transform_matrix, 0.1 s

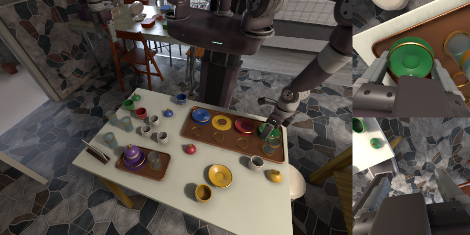R 277 -473 1099, 0 0 -100, 0 -100 0, 94. L 195 398 828, 0 -1 -100, 95 -32 0, 87. Base. Camera 794 314 1433, -54 -40 -74, -56 83 -4
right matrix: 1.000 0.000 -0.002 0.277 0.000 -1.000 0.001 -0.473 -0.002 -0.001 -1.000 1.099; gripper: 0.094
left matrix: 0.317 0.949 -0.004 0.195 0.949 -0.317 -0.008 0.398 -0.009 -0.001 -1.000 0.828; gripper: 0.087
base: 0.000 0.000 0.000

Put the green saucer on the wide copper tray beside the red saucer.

right matrix: 1.000 0.000 -0.003 0.277 0.000 -1.000 0.002 -0.473 -0.003 -0.002 -1.000 1.099
left matrix: 0.317 0.948 -0.004 0.195 0.948 -0.317 -0.007 0.397 -0.008 -0.001 -1.000 0.826; gripper: 0.078
